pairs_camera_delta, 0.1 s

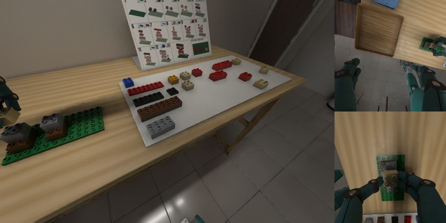R -312 5 204, 1 70 72, -46 -63 62, 25, tips 0 -21 144, 12 22 146, -12 21 146. L -521 -36 -140, 0 70 72, 78 -45 44, 126, tips 0 75 145, 12 -74 147, -12 -74 147. Base. Head -39 46. Camera 1000, 0 -70 -72

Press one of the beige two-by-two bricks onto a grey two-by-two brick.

R: position x=-12 y=+6 z=+5 rotation rx=+0.2 ry=-0.3 rz=+0.1 grip=-15 thumb thumb_x=+0 thumb_y=+26 thumb_z=-13 index index_x=+0 index_y=-21 index_z=-8 middle middle_x=+0 middle_y=-23 middle_z=-9 | L: position x=+0 y=+0 z=+0 rotation rx=+0.0 ry=+0.0 rz=+0.0 | head pan=+0.1 tilt=+0.0
